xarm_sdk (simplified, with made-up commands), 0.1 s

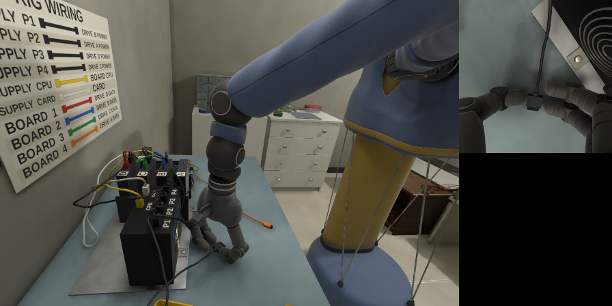R 422 -881 802, 5 -3 -100, -64 -76 -1, 25, tips 0 -24 159, 15 23 160, -15 24 159. Base. Camera 787 -901 1231, -91 9 -41, 7 100 7
arm.set_servo_cartesian([422.3, -880.8, 802.4, -179.6, -3.1, -40.2])
arm.set_gripper_position(139)
arm.move_thumb(0.0, -24.4, 158.8)
arm.move_index(15.2, 22.5, 159.7)
arm.move_middle(-15.2, 23.6, 159.1)
base.move(0.0, 0.0, 0.0)

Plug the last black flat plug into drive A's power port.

arm.set_servo_cartesian([422.7, -880.2, 801.5, -179.5, -3.2, -40.2])
arm.set_gripper_position(101)
arm.move_thumb(0.0, -22.3, 158.8)
arm.move_index(15.2, 17.4, 159.7)
arm.move_middle(-15.2, 19.5, 160.1)
